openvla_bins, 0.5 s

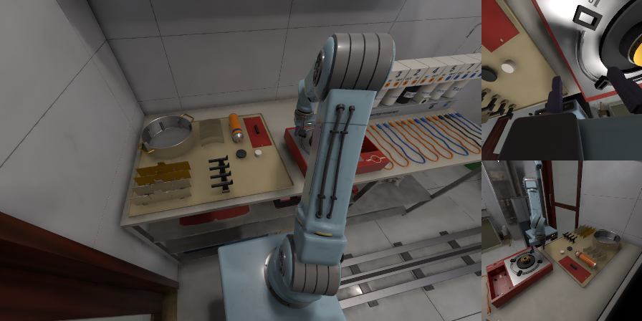R 242 -117 755, 1 64 77, 100 3 -4, 63. Base. Head -12 51. Camera 648, 0 -64 -77

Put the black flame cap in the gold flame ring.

39 131 126 128 128 130 222 128 128 128 128 128
